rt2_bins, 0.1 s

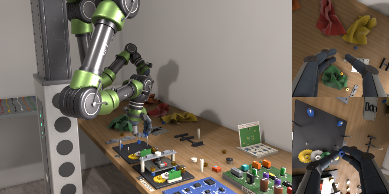R 228 -118 892, 42 24 -88, 84 26 47, 6, tips 0 -11 145, 12 12 146, -12 11 147. L 467 289 1005, 27 5 -96, 29 -96 3, 20, tips 0 20 146, 12 -18 147, -12 -18 147. Base. Camera -327 -1188 1330, 46 86 -22, 88 -47 -2

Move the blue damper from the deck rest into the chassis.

0 119 129 127 130 142 103 255 128 128 128 128 128 128 128 128 128 128 128 128 128 128 128 214 128 128 128 128 128 128 128 128 128 128 128 128
